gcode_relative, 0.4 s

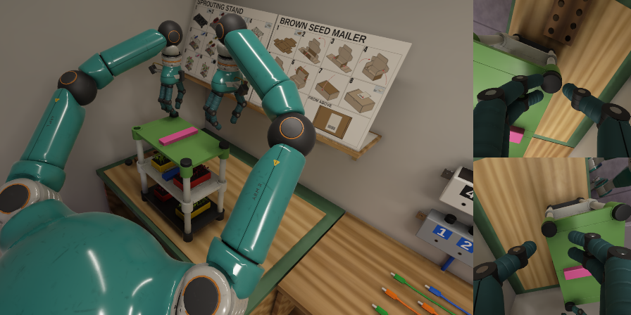R 488 -50 400, -1 1 -100, -86 51 1, 39, tips 0 -29 145, 12 28 147, -12 28 146. L 582 187 342, 1 1 -100, 100 -1 1, 23, tips 0 22 145, 12 -18 146, -12 -18 146. Base. Camera -160 -345 768, 77 30 -57, 41 -91 8

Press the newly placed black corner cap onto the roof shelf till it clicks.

T2 G91 G1 X0.0 Y0.0 Z0.0 A0.0 B0.0 C0.0 S16.5
T2 M100 (thumb) 0.0 -3.5 0.0
T2 M100 (index) 0.0 2.8 0.1
T2 M100 (middle) 0.0 2.7 0.1
